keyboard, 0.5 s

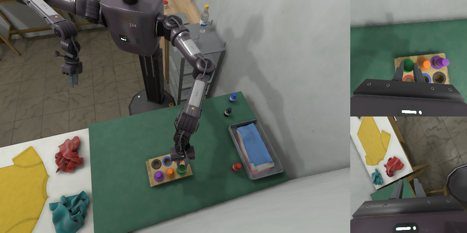R -542 789 610, -22 87 -45, 13 48 87, 28. L 64 875 177, 5 90 -43, -100 1 -9, 24. Base. Camera 996, 3 89 46, 100 -3 0

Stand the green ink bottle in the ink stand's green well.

L> d1 f3 x3
